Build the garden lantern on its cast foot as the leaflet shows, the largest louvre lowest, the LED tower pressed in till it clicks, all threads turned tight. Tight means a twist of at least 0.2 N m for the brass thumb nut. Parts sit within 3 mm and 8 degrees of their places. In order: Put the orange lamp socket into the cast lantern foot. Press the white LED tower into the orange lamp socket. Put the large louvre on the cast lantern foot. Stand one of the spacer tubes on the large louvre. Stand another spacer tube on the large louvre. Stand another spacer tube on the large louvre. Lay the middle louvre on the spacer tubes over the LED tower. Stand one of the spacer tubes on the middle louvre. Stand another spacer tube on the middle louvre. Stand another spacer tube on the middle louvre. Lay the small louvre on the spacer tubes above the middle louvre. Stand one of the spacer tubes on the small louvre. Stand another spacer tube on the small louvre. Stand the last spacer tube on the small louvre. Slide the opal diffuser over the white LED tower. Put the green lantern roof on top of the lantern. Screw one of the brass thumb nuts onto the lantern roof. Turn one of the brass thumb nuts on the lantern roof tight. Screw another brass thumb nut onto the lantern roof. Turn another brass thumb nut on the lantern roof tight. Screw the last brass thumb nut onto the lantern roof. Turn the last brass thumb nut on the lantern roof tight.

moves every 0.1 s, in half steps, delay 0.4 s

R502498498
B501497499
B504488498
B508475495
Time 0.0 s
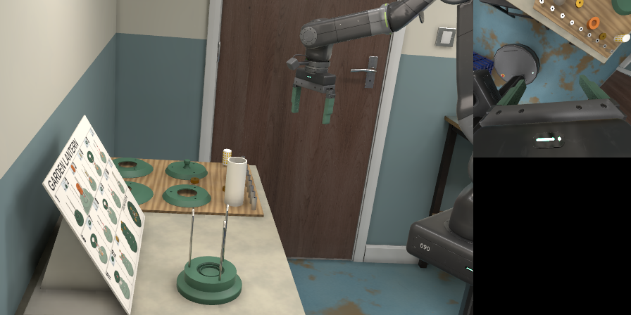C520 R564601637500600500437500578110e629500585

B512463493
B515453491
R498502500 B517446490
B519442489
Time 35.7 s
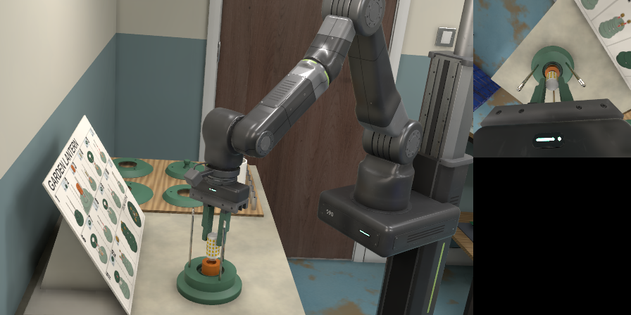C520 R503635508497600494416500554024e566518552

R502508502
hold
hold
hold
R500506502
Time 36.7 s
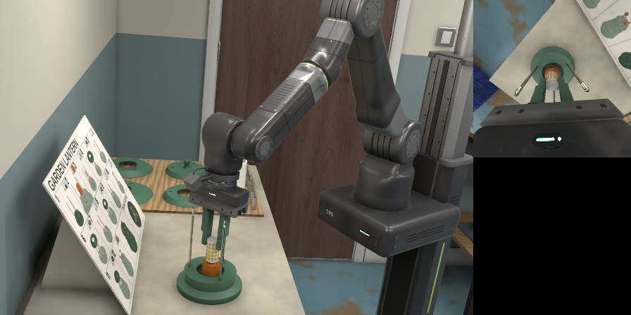C520 R503637508496600494416500554024e565519551

hold
hold
R502508502
R502502502500500500511
R502500502
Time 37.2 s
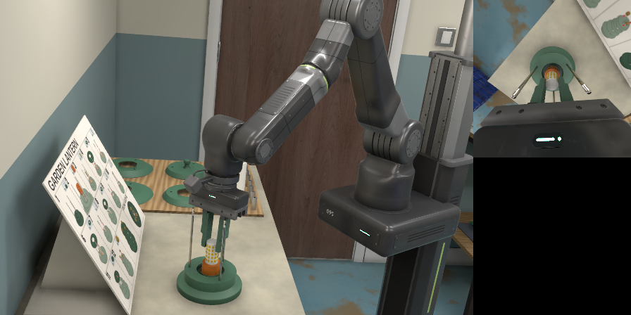C520 R503638508496600494416500554024e564520550

hold
hold
hold
hold
hold
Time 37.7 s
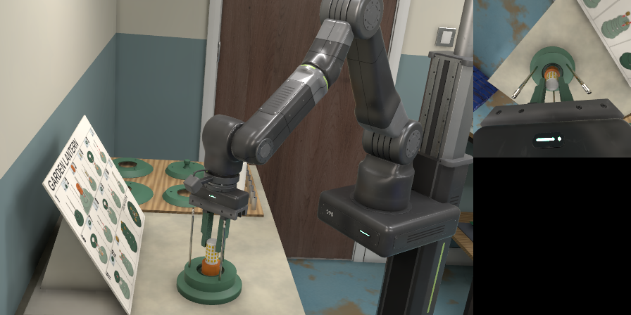C520 R503638508496600494416500554024e564520551

hold
R500472502
R500446502
R502420502
R500410502
R496416511
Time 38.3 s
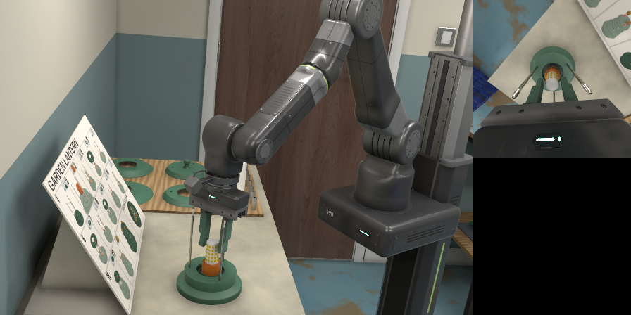C520 R503638508496600494416500554035e564520551

R488436524
R468468554500498500500
R450496581500496500500
R438514599500496500500
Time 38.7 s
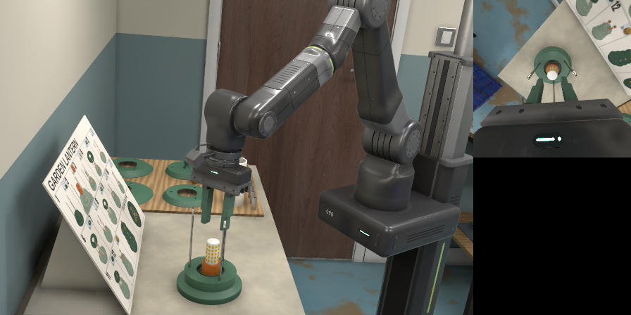C520 R503623508496600494416500554035e569513556

R437522603500496500496
R437526605500496500500
R437530605500494502494
R437532603498494502500
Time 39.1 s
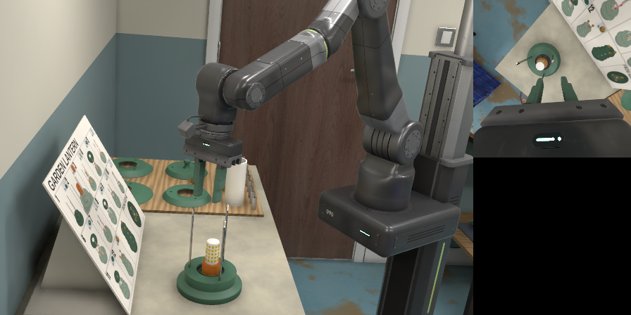C520 R497615519496600494415500553035e568511563

R437534603
R439534603500496502500
R439536601500494502500
R439536601
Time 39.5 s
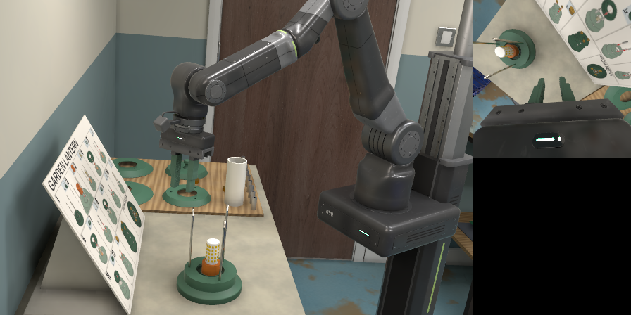C520 R482621541496600493413500550029e559513570

R439536601500496500497
R439536601500494500500
R439538601500494502500
R439538601500496502500
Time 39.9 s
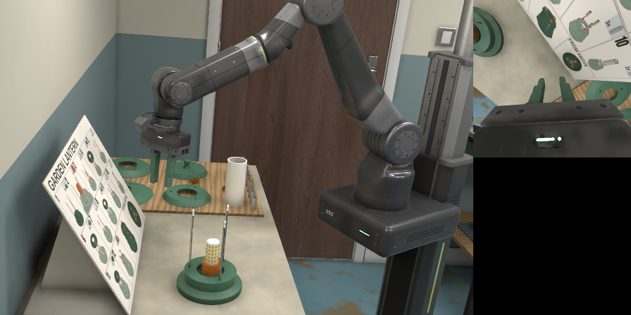C520 R468629563496600492411500546029e547518579

R440538598500496502500
R442538596498496502500
R445538589498496502500
R460536567
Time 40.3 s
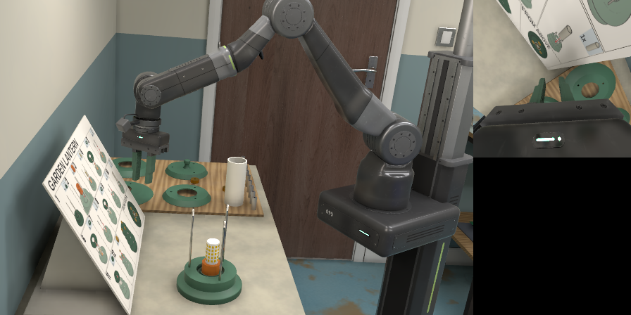C520 R454637585496600491410501543026e534528588

R478532540502498502500
R492516515
hold
hold
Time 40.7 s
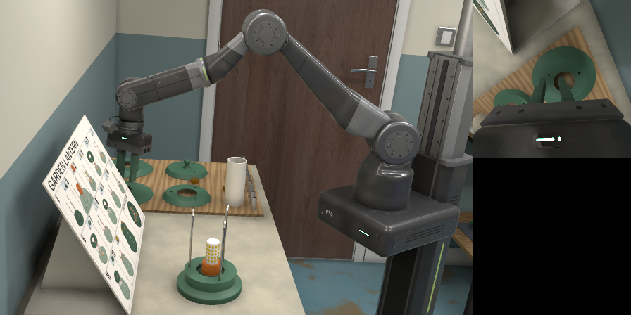C520 R441646606496599490408501540026e523541599

R502498500
hold
hold
hold
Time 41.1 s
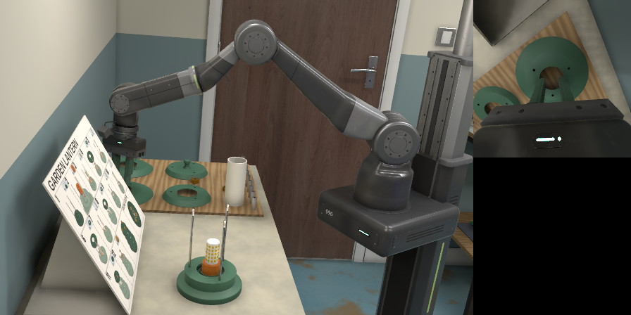C520 R438651611496599491408500539026e520546602

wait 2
R504510499498502500500
R504524499498504500500
R502526500500504500500
R502518500502502500512
R502508500500502500500
hold
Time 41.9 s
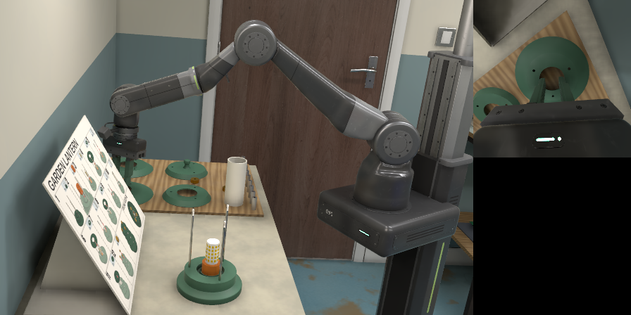C520 R438652611496599490408500540026e520547602

hold
hold
hold
hold
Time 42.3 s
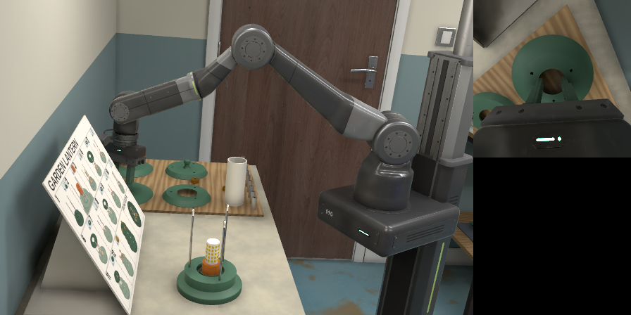C520 R438656611496599490409500542036e518549602

R504498499
R504498497
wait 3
R510466498500500500509
R524432496
R551414488500502502500
R577418476500504500500
R593424461
R598432452500502500500
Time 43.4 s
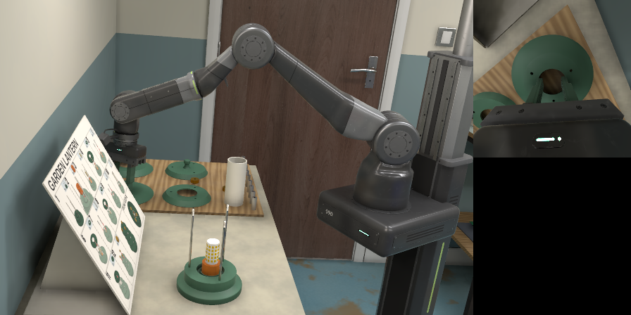C520 R438654611496599490409501542036e519547602

R596440443500504500500
R595444435
R592448425500504498500
R587450420
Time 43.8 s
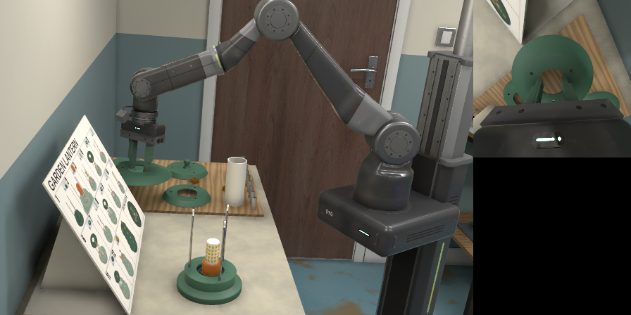C520 R453637606495599490410500544036e533528599

R582452414500502500500
R577456409500504500500
R572458402
R565460399500502498500
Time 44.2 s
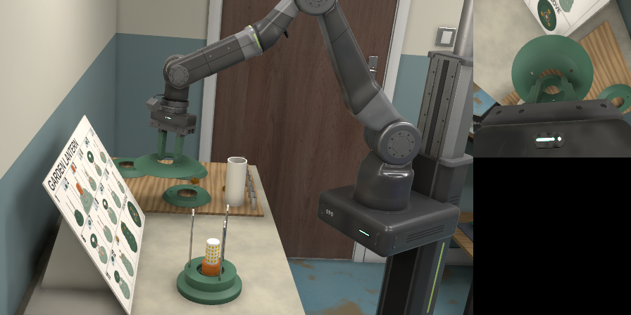C520 R473625593495599491411500546036e551512594

R558462394500504498500
R552466391
R545470386500502500500
R539474383498502500500
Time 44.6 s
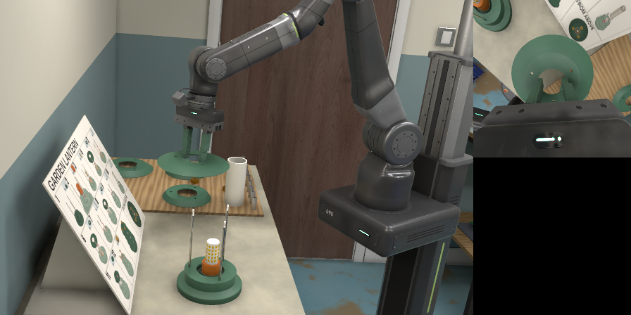C520 R489616573494599491412499548036e568503587

R530480378498504500500
R521486377
R509496375500502498500
R500508381500504498500
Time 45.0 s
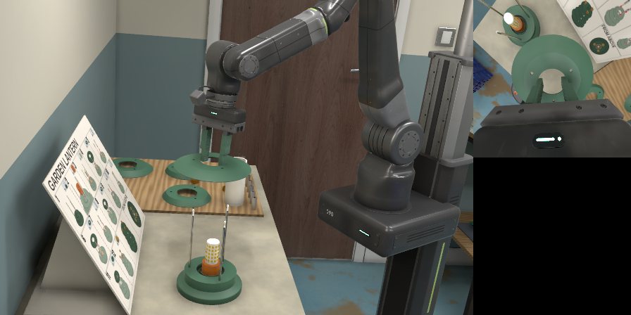C520 R501608550494599492414499550036e578501581

R491526402
R490540433498502500500
R493544467
R496540490
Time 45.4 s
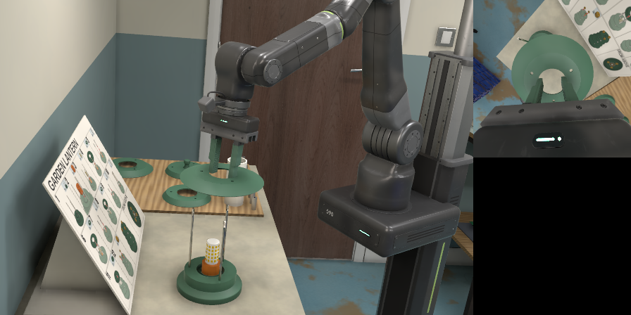C520 R505606523495600492415500552036e578503570

R500522502
R501506504
hold
hold
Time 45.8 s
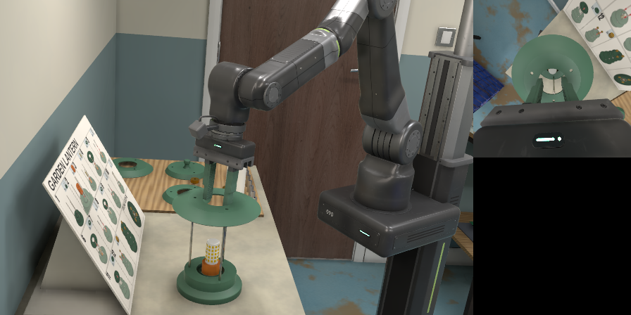C520 R503615507495600492416500554037e572511559

hold
hold
hold
hold
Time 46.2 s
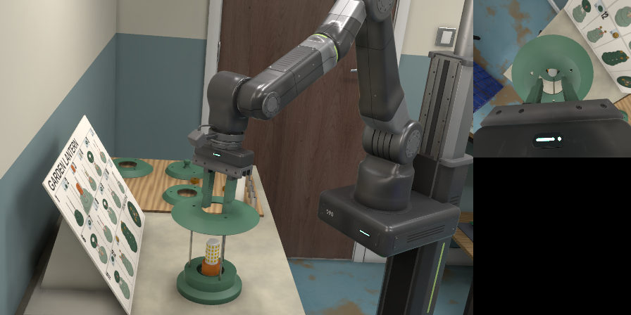C520 R503617508495599491416500554037e572511559

hold
R500502502
R500506502
R500508502
R502506502
R502506502
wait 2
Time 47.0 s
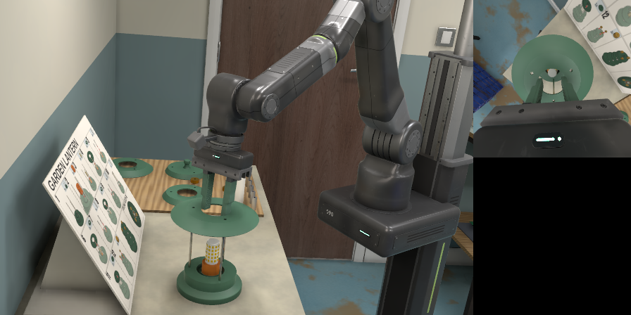C520 R503618508495599491416500554037e571511558

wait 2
R502520502
R502544502
R500562500
R500568500
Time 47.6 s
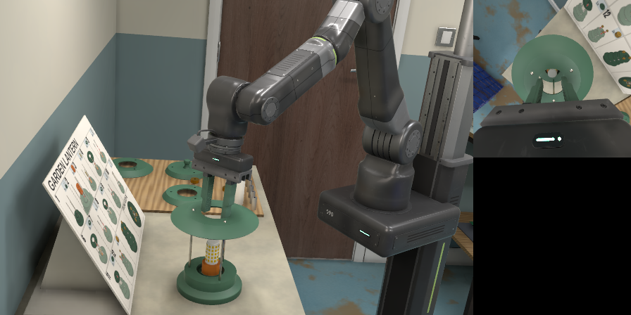C520 R503619508495599491416500554037e571512558

R502572502
R502568502
R502556502
R502540502
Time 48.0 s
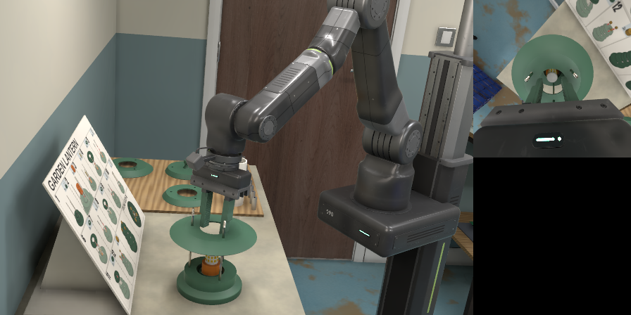C520 R503630508495599491416500554037e568515555

R502520502
hold
hold
R500498502500500500494
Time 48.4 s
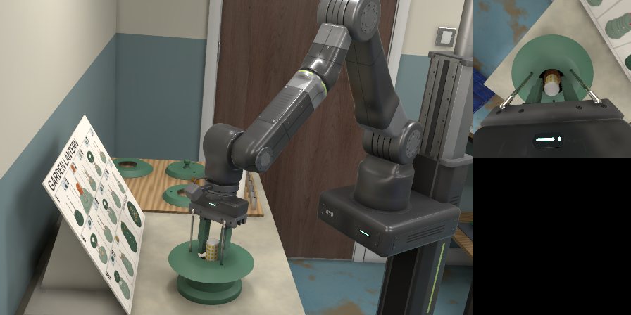C520 R503644508495599491416500554037e563521550

hold
hold
R502496502
hold
hold
